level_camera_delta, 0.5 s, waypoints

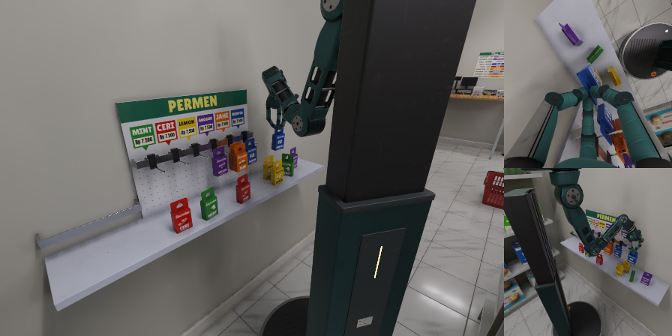R 112 251 1106, 6 99 15, -30 17 -94, 1, tips 0 -8 152, 10 6 153, -7 4 152. Base. Camera 508, -1 38 92, 100 3 0

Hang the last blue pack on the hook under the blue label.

R429517388494499496499t500504498i493497497m505497497 B500500500
